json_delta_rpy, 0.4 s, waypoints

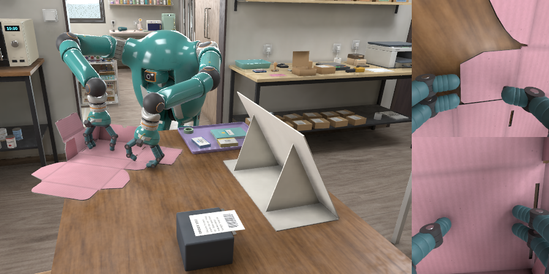R 577 -87 19, 1 -1 -100, -6 -100 1, 70, tips 0 -43 145, 12 44 146, -12 45 146. L 668 115 12, -1 -24 -97, -4 -97 24, 42, tips 0 30 130, 12 -29 131, -12 -29 131. Base. Camera 1648 544 545, -91 -18 -38, -20 98 2

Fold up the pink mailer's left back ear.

{"right": {"position": {"x": -1.1, "y": -1.3, "z": -9.9}, "rotation": {"roll": 0.5, "pitch": 0.4, "yaw": 0.3}, "grip": 0.57, "thumb": {"thumb_x": 0.0, "thumb_y": -1.5, "thumb_z": 1.0}, "index": {"index_x": 0.0, "index_y": -0.1, "index_z": 0.8}, "middle": {"middle_x": 0.0, "middle_y": -0.7, "middle_z": 0.0}}, "left": {"position": {"x": 1.0, "y": -0.6, "z": -4.8}, "rotation": {"roll": 0.1, "pitch": -0.1, "yaw": 0.2}, "thumb": {"thumb_x": 0.0, "thumb_y": 0.5, "thumb_z": -0.2}, "index": {"index_x": 0.0, "index_y": -0.9, "index_z": -0.2}, "middle": {"middle_x": 0.0, "middle_y": -0.2, "middle_z": 0.1}}, "base": {"forward": 0.5, "left": -0.3, "turn_left": 0.0}}
